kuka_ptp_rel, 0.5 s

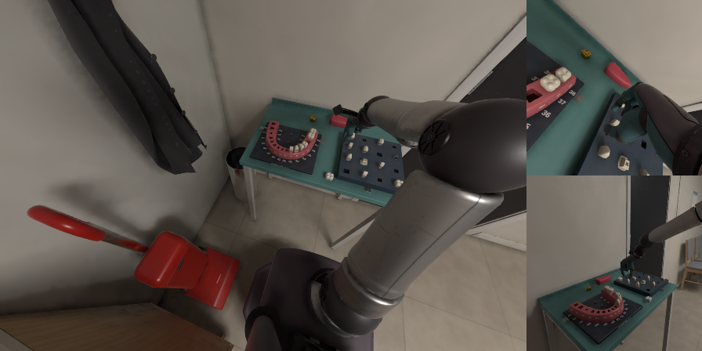R joints 1 26 3 92 -2 25 0, 634 38 899, 0 0 -100, 100 6 0, 16, tips 15 25 124, 15 69 126, 7 43 73, -10 41 66, -21 39 60. Torso joints 542. Base. Camera 9 178 1416, 52 19 -83, 34 -94 0

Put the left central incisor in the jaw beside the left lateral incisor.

PTP_REL {A1 1.91, A2 5.41, A3 -0.36, A4 0.71, A5 0.68, A6 -6.47, A7 -1.32}
